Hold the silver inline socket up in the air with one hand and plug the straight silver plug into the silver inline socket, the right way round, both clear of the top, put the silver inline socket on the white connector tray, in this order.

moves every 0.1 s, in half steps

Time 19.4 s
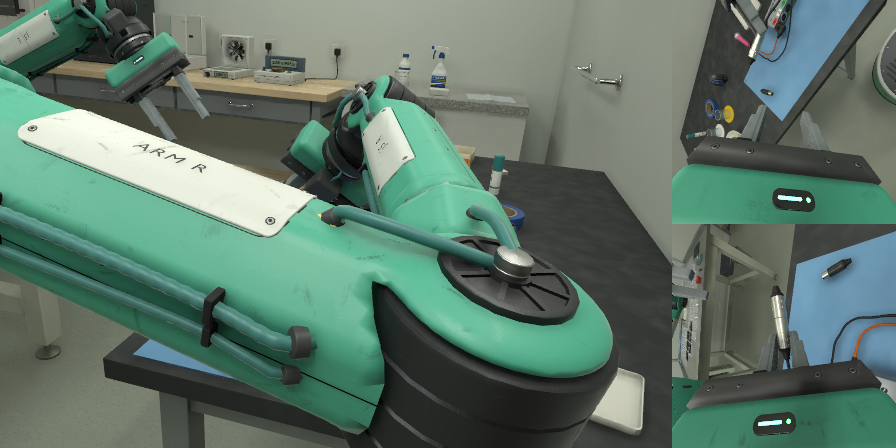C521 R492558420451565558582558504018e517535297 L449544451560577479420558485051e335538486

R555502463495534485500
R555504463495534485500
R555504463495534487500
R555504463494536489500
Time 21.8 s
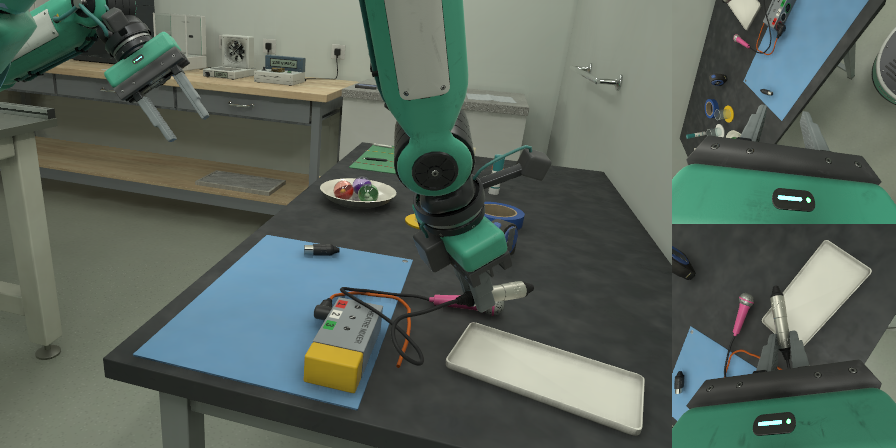C521 R550573387542586529533515407018e495444339 L449544451560577479420558485051e334538486

R536526476487528499500e518524540
R541532474487532499500e521530548
R541540474486534498500e525538554
R534544475485536500500e527544555
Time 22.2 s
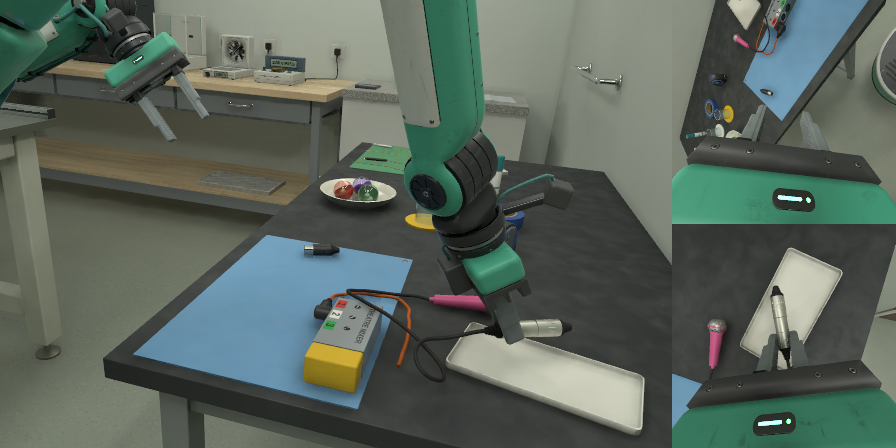C521 R559581383547588510510505401018e499450348 L449544451560577479420558485051e334538486

R524540480488530502500e526542537
R514530487493522501500e527538514
R506518492496514500500e524528495
R502508496e517518490
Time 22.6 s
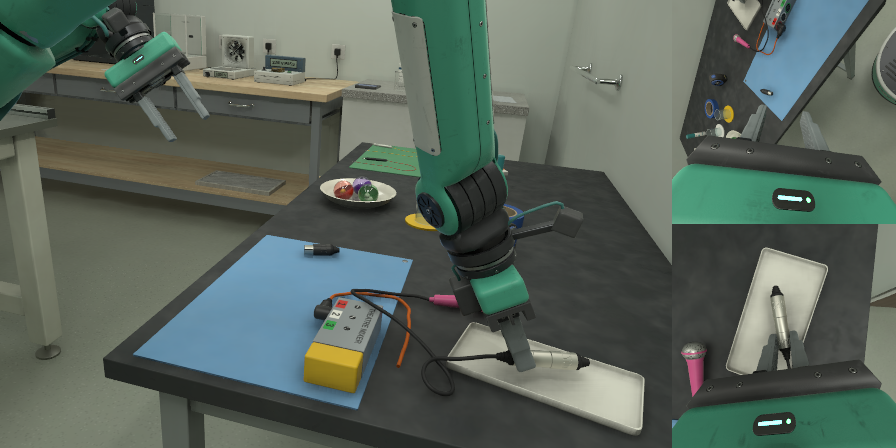C521 R562588381546589498496500400018e504457351 L449544451560577479420558485051e334538486

R499502497498502499500e509512493
Re504506500
hold
hold
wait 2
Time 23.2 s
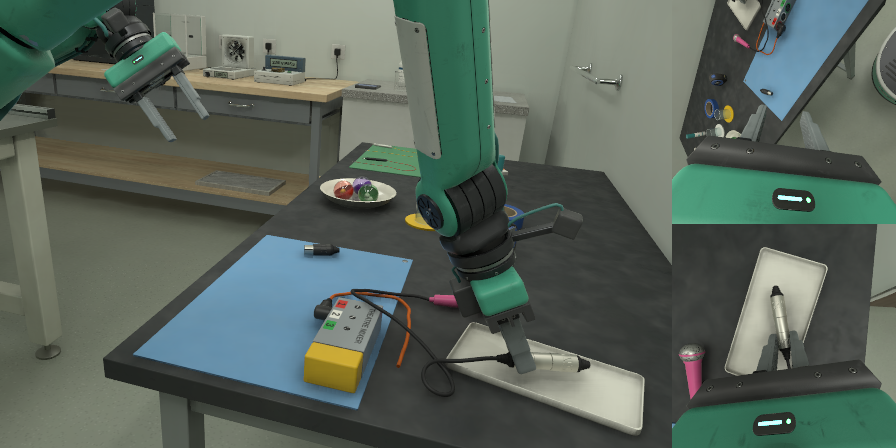C521 R563588380546589497495500400018e505458350 L449544451560577479420558485051e334538486

R496496498
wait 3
R499500502
R500504504e511514494
R502506505e514518487
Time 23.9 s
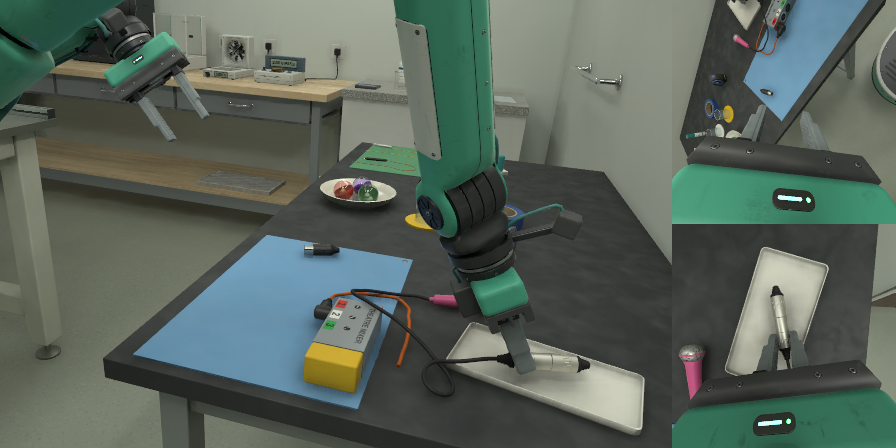C521 R563589381546589497495499400018e506459349 L449544451560577479420558485051e334538486

R502506505e514518488
R503504503e512516492
R502506505e513516490
R499508502e514518487
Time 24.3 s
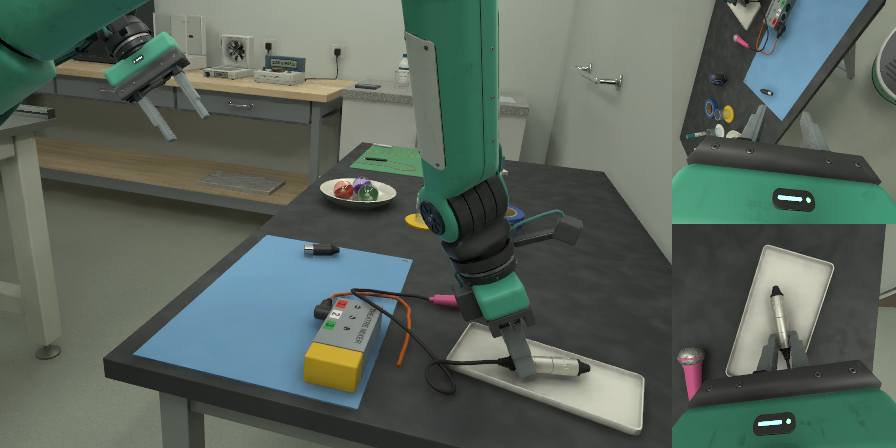C521 R564591382546589497495499400018e509462346 L449544451560577479420558485051e334538486

R498508499e513518484
R496504498e513518484
R498502499e512516481
R498496499e499502513
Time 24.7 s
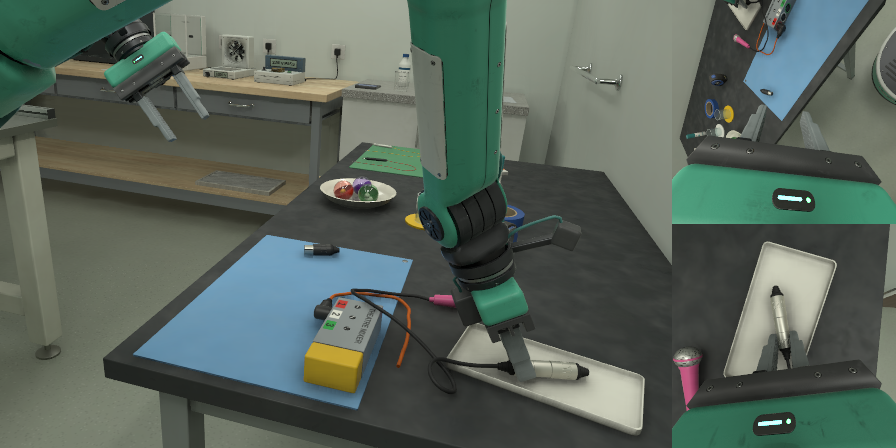C521 R564592382546589497495499400018e511465341 L449544451560577479420558485051e334538486

hold
hold
R496498498
hold
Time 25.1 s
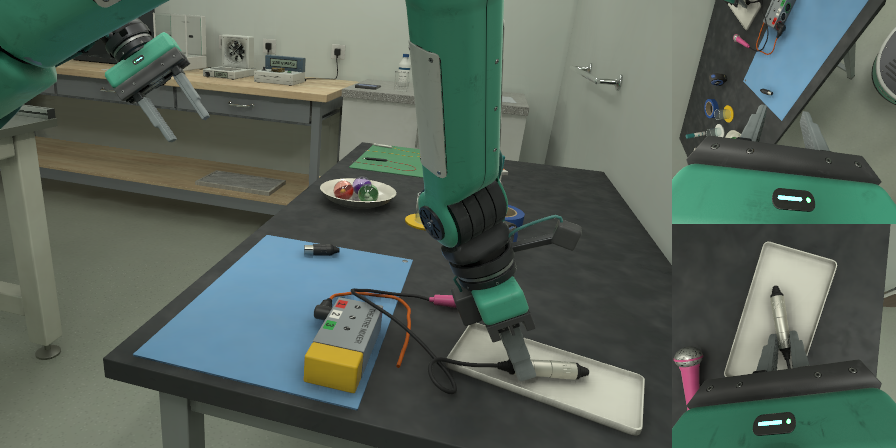C521 R564592382546589497495499400018e510464344 L449544452560577479420558485051e334538486

hold
R498498499500500500514
hold
hold
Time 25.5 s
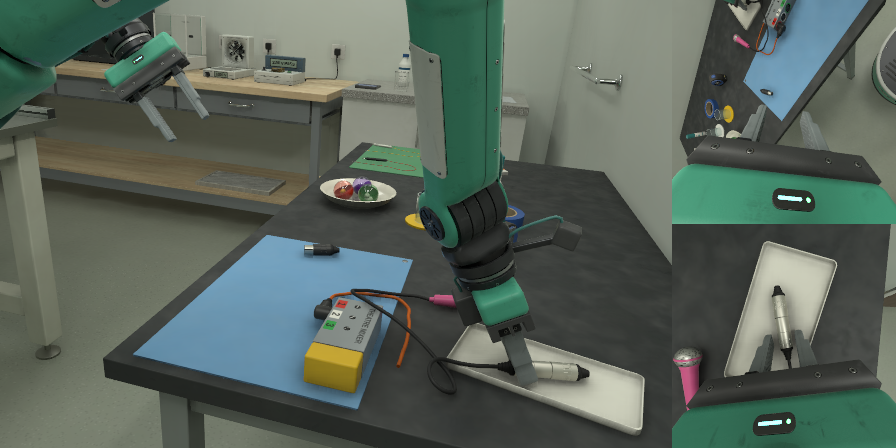C521 R564592382546589497495500400032e510464344 L449544451560577479420558485051e334538486

R496496498
R496484498e501498487
R494462499e499490462
R487438501e496484433
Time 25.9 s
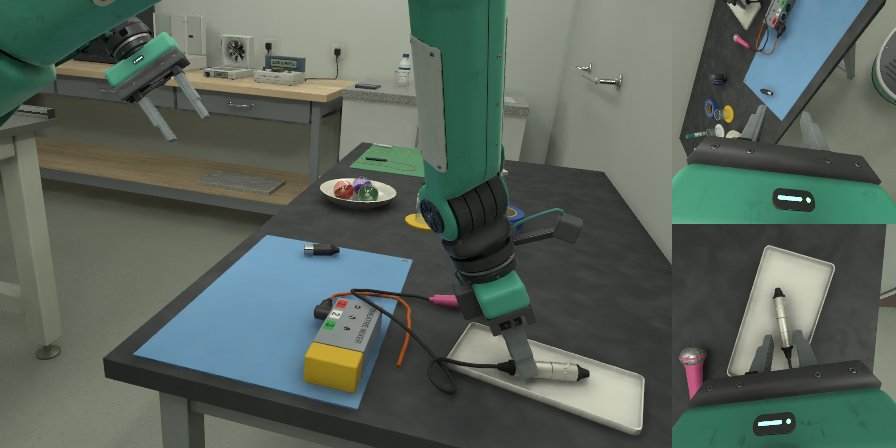C521 R564589382546589497495500400032e510463340 L449544451560577479420558485051e334538486

R480418502e494488406
R473410502e487484412
R469408502
R471418503500500500500
